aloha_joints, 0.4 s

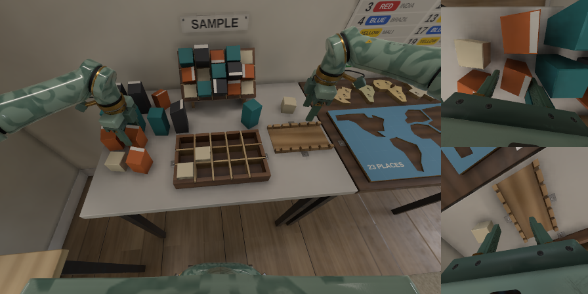R joints 100 37 -103 64 -112 92 -82, 620 -308 101, 1 0 -100, -99 16 -1, 61. L joints 82 47 -82 86 -134 100 -91, 550 296 63, 0 0 -100, 99 -15 0, 62. Torso joints 264. Base. Camera 169 0 528, 57 0 -82, -1 -100 0
[1.426, 0.826, -1.427, 1.507, -2.334, 1.752, -1.582, 0.56, 1.737, 0.645, -1.797, 1.115, -1.962, 1.604, -1.429, 0.55, 0.264, 0.000, 0.000, 0.000]

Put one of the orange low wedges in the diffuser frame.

[1.427, 0.825, -1.428, 1.505, -2.334, 1.752, -1.584, 0.35, 1.737, 0.645, -1.797, 1.115, -1.962, 1.604, -1.429, 0.55, 0.264, 0.000, 0.000, 0.000]
